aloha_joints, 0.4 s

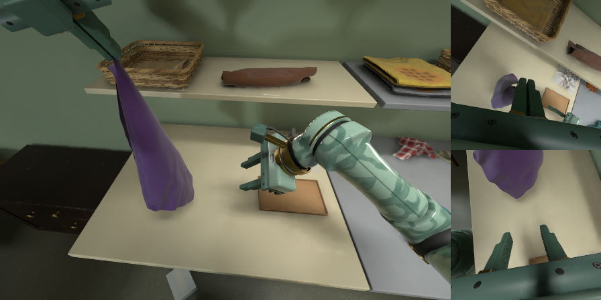R joints 52 28 -48 129 95 -106 16, 393 -17 1055, 21 57 -79, 97 0 26, 46. L joints 139 53 -86 124 138 -117 -50, 406 208 1322, 60 0 -80, 25 -95 19, 2. Torso joints 367. Base. Head 6 46. Camera 136 8 1405, 69 7 -72, 10 -99 0
[2.433, 0.918, -1.504, 2.168, 2.411, -2.043, -0.877, 0.01, 0.911, 0.488, -0.835, 2.246, 1.663, -1.856, 0.280, 0.42, 0.367, 0.000, 0.000, 0.000, 0.101, 0.800]

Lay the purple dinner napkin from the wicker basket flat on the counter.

[2.477, 0.913, -1.558, 2.168, 2.382, -1.986, -0.598, 0.00, 0.911, 0.488, -0.835, 2.246, 1.663, -1.855, 0.280, 0.42, 0.367, 0.000, 0.000, 0.000, 0.101, 0.801]
